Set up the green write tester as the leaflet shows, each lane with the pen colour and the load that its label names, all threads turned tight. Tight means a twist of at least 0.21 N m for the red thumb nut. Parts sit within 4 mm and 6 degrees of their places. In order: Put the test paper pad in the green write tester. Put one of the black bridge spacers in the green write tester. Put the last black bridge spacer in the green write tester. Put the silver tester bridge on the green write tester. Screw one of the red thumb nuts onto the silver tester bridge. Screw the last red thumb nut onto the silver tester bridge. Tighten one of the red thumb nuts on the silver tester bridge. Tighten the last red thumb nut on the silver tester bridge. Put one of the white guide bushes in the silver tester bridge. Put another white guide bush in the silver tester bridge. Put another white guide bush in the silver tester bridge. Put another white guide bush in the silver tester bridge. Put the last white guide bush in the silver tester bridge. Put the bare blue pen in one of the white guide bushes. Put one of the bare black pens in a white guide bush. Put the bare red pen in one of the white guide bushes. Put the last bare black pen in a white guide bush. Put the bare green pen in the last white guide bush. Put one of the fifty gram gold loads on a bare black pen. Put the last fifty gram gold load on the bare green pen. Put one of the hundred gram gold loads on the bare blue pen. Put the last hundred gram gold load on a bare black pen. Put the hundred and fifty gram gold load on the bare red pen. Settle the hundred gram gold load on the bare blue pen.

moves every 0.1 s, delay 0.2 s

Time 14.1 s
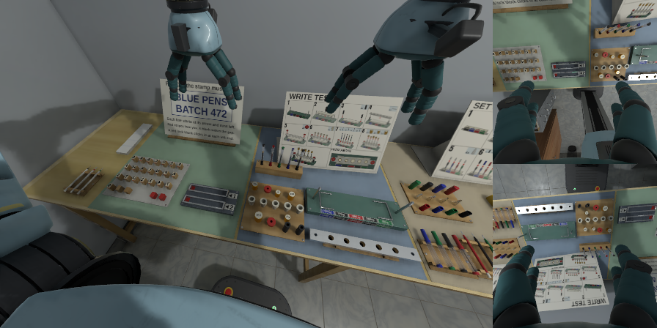C550 R555538316500600500403500525112t519434631i519566631m481566631r481434631e595499249 L478543334500600500597500475112t519566631i519434631m481434631r481566631e421503287 E515550

B517559483
B516555484
B514551485
B513546487
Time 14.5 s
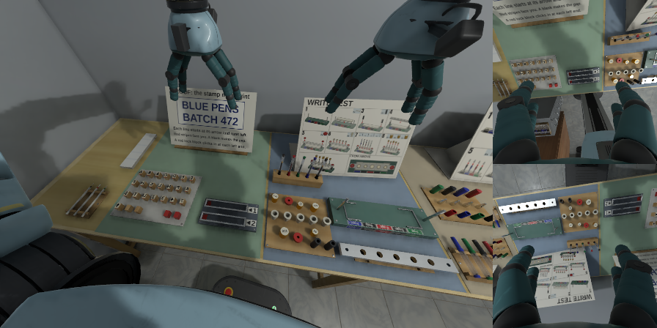C550 R555538316500600500403500525112t519434631i519566631m481566631r481434631e594499249 L478543334500600500597500475112t519566631i519434631m481434631r481566631e420503287 E515550

B511540489
B510533491
B508527492
B506520494
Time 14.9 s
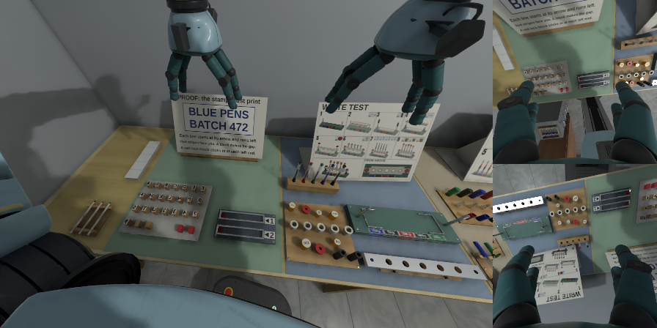C550 R555538316500600500403500525112t519434631i519566631m481566631r481434631e594499249 L478543334500600500597500475112t519566631i519434631m481434631r481566631e420503288 E515550

B503513496
B501506498
hold
hold
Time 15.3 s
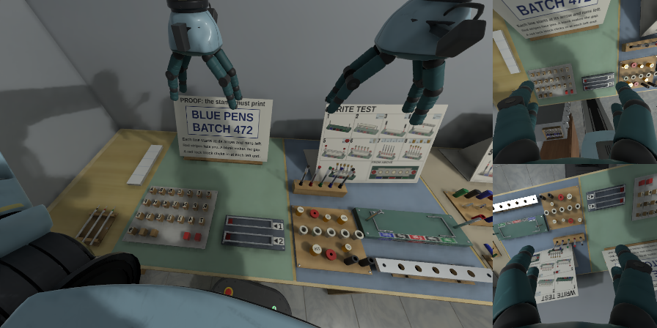C550 R555538316500600500403500525112t519434631i519566631m481566631r481434631e592499249 L478543334500600500597500475112t519566631i519434631m481434631r481566631e419503289 E515550

hold
hold
hold
hold
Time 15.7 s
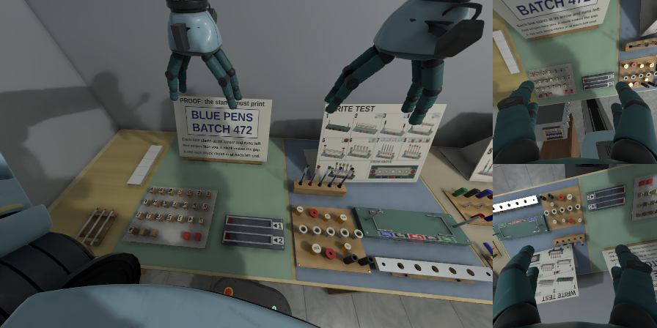C550 R555538316500600500403500525112t519434631i519566631m481566631r481434631e591499250 L478543334500600500597500475112t519566631i519434631m481434631r481566631e417503290 E515550

hold
hold
hold
hold
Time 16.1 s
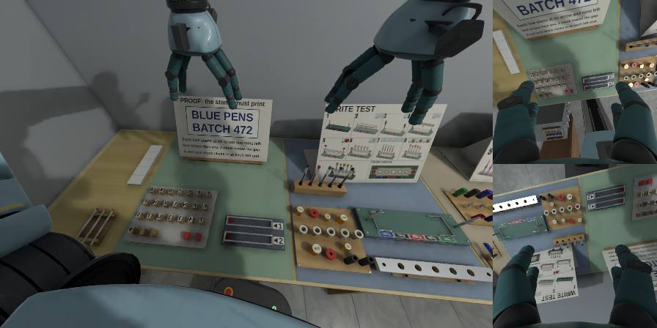C550 R555538316500600500403500525112t519434631i519566631m481566631r481434631e591499250 L478543334500600500597500475112t519566631i519434631m481434631r481566631e418503290 E515550

R506506497 L499491499t500497500i500504500m500504500r500496500
R514513494 L497484500t500488500i500512500m500512500r500488500
R525524491 L484489504500499500500t500488500i500512500m500512500r500488500
R534531489e534520490 L469503509t500489500i500511500m500511500r500489500
R539537488 L456522514500498500500t500489500i500511500m500511500r500489500
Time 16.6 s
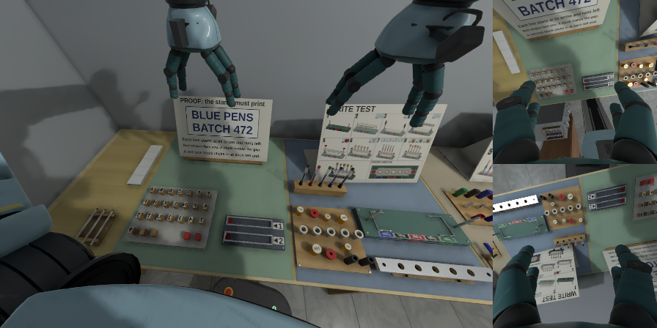C550 R556540315500600500403500525112t519434631i519566631m481566631r481434631e593499249 L478541334500600500597500475107t519562631i519438631m481438631r481562631e418503289 E515550

R540539488 L450536517500498500500t500497501i500505501m500505501r500495501e464529502
R540540487 L449545518500497500500t500485500i500524500m500524500r500476500e464535503
R541539487 L449548517500497501500t500497499i500503499m500503499r500497499e466535500
R541539486e530531484 L450548517501497501500t500498499i500501499m500501499r500499499e468537499
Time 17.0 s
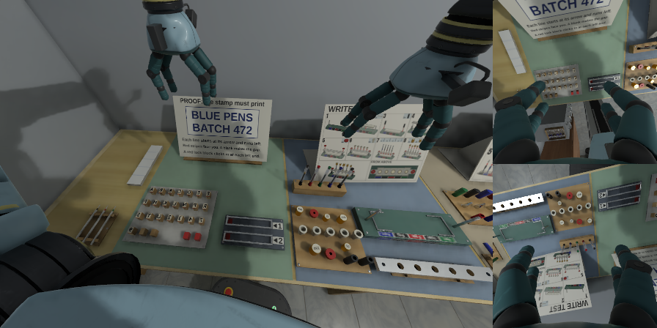C550 R568552312500600500403500525112t519434631i519566631m481566631r481434631e604506245 L466546339501600500597499477081t519548632i519451632m481451632r481549632e409508289 E515550

R541539486 L450548516501497501500e470538497
R541539486 L450548517500497501500
R539538488e523534484 L449549517500497501500
R533532489e518530487 L449548517500496501500e480536494
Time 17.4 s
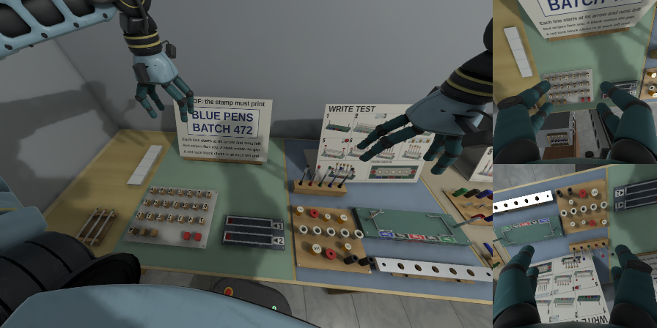C550 R582565308499600500403499525112t519434631i519566631m481566631r481434631e615516239 L449562344501600500598499480071t519544631i519457631m481457631r481543631e398521289 E515550

R525525491 L449549517501496501500e482536494
R515514494 L449549517501496500500e485535495
L449548518501496500500
L448548517
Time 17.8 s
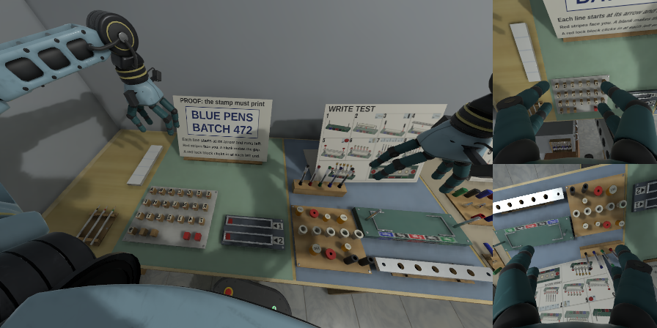C550 R593576305499600500403499525112t519434631i519566631m481566631r481434631e621526234 L432578350500600499599499484072t519544631i519456631m481456631r481544631e391533287 E515550

L448548517501497501500
L449549517501497501500
L450548518501496501500
L450548518e503516508
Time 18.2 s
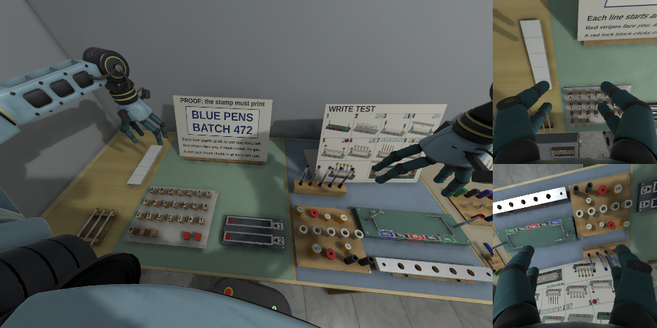C550 R595578305500600500403500525112t519434631i519566631m481566631r481434631e622527233 L415594356501600499599499488072t519544631i519456631m481456631r481544631e388541285 E515550

L452549517502497501500e506514512
L456551515
L463551513502498501500
R501500499 L475545509
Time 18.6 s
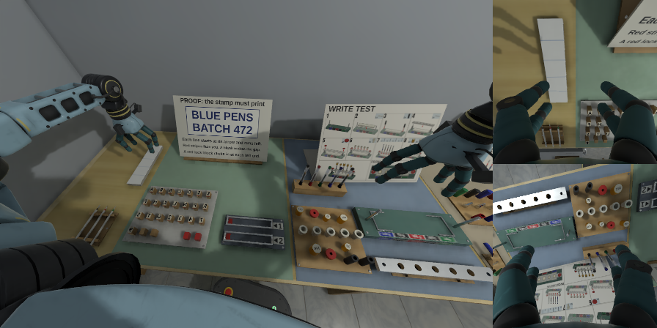C550 R595578305500600500403500525112t519434631i519566631m481566631r481434631e622527233 L399610362501600499600499492072t519544631i519456631m481456631r481544631e388546287 E515550

L487535505
L496521502
hold
hold
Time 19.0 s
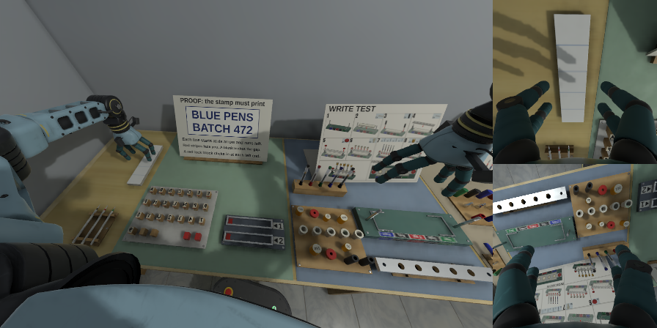C550 R595577305500600500403500525112t519434631i519566631m481566631r481434631e622527233 L389626365500600499600499494072t519544631i519456631m481456631r481544631e392549292 E515550

hold
hold
L500499499500499500500
hold
R500499498
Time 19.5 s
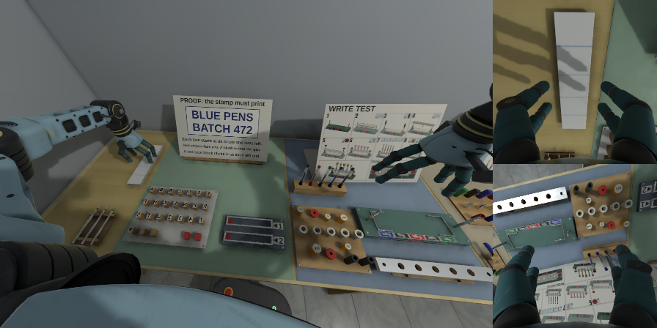C550 R595578305500600500403500525112t519434631i519566631m481566631r481434631e622527233 L389629365500600500600500494072t519544631i519456631m481456631r481544631e392550292 E515550

R501499497
hold
hold
hold
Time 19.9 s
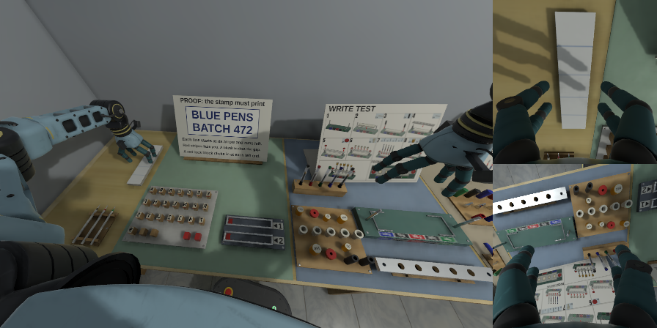C550 R595577305500600500403500525112t519434631i519566631m481566631r481434631e622527233 L388629365500600500600500494072t519544631i519456631m481456631r481544631e392550292 E515550

R500500499
hold
L501500499
L501504500
L500510500
L500517500500501500500
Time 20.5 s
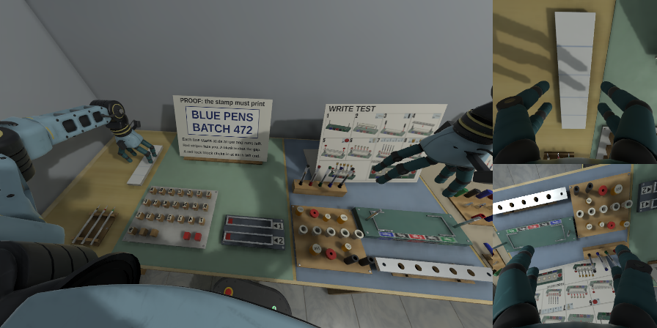C550 R596577304500600500403500525112t519434631i519566631m481566631r481434631e623527233 L389629365500600500600500494072t519544631i519456631m481456631r481544631e392550292 E515550

L499521500
L500520500
L500517500
L500510499
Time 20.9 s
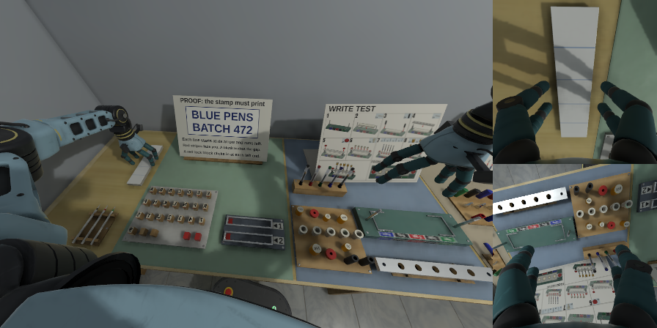C550 R596577304500600500403500525112t519434631i519566631m481566631r481434631e622527233 L388634366500600500600500494072t519544631i519456631m481456631r481544631e394552294 E515550

hold
hold
hold
L501499499
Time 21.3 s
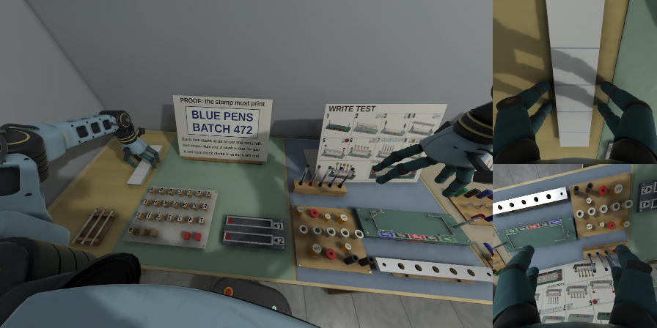C550 R596577304500600500403500525112t519434631i519566631m481566631r481434631e622527232 L388638366500600500600500494072t519544631i519456631m481456631r481544631e395553295 E515550

hold
Lt500488500i500511500m500511500r500489500
hold
Lt500488500i500511500m500511500r500489500
Lt500498500i500503500m500503500r500497500
Lt500494499i500509499m500509499r500492499
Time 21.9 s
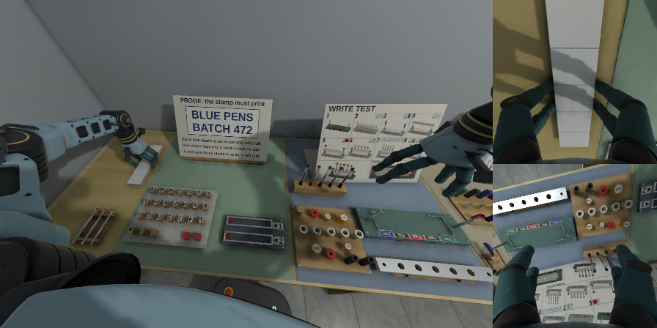C550 R596577304500600500403500525112t519434631i519566631m481566631r481434631e622527232 L388638366500600500600500494054t519534631i519464631m481464631r481536631e395553295 E515550

Lt500489498i500517497m500517497r500484497
Lt500487497i500521495m500521495r500481495
L500499499r500482496
L500494499m500519496
L500486499i500519496
L501476499
L501469498
L501462498500499500500
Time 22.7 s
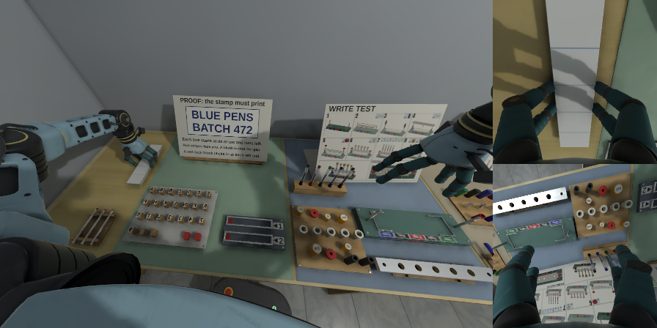C550 R596577304500600500403500525112t519434631i519566631m481566631r481434631e623527232 L388637366500600500600500494050t519533631i519466631m481466631r481533631e394553295 E515550

L502457497500497500500
L509452494500493500500
L520448488500489500500
L533452481500485500500
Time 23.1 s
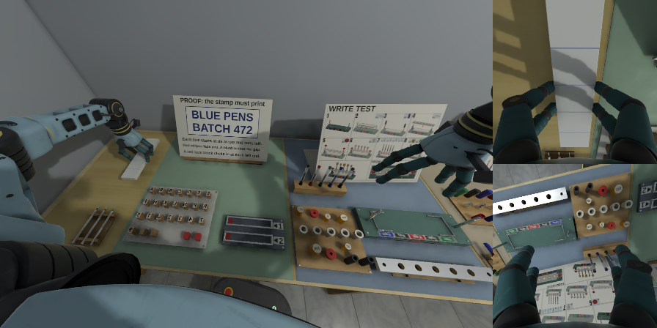C550 R596577304500600500403500525112t519434631i519566631m481566631r481434631e623527232 L389626366500600500600500495050t519533631i519466631m481466631r481533631e392550292 E515550

L544462474499482500500
L553474469499481500500
L558484466499479500500e493498487
L560490465499478500500
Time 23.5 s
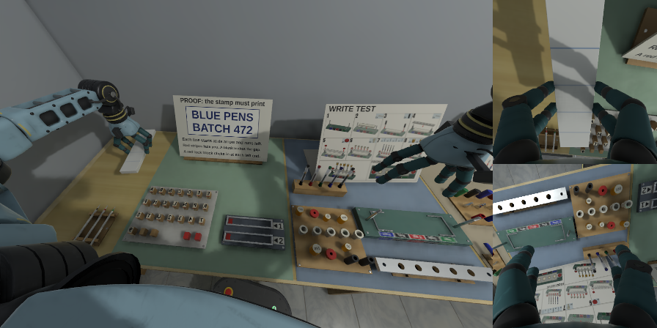C550 R596577304500600500403500525112t519434631i519566631m481566631r481434631e623527233 L397610361500600501600500509050t519533631i519466631m481466631r481533631e387547285 E515550

L561492465499477499500
L561493464499477499500
L561493464499476499500
L560493464499476499500
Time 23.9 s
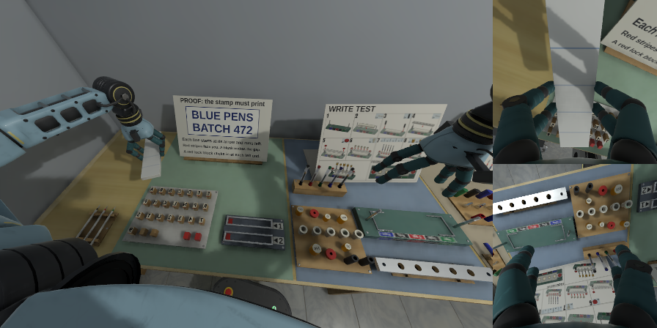C550 R596578304500600500403500525112t519434631i519566631m481566631r481434631e622527233 L417606351499600501594501533050t519533631i519466631m481466631r481533631e385547281 E515550

L560493465499476499500
L560493465499476499500e511487516
L560493464499476499500e515484520
L561494464499476499500e518482523
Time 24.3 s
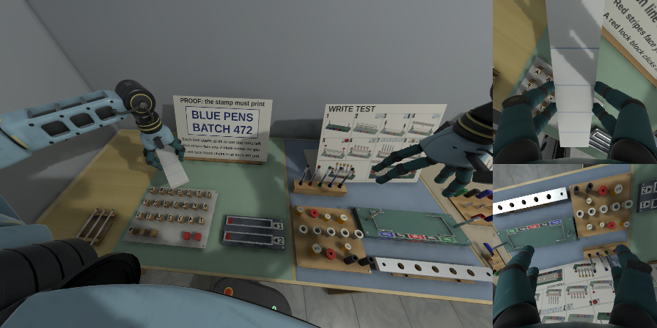C550 R596578304500600500403500525112t519434631i519566631m481566631r481434631e622527233 L436604340499600501582500557050t519533631i519466631m481466631r481533631e386546283 E515550

L561494464499476499500e524481527
L561494464499477499500e528479529
L561493464499478499500e535478531
L561493464499479499500e539478531
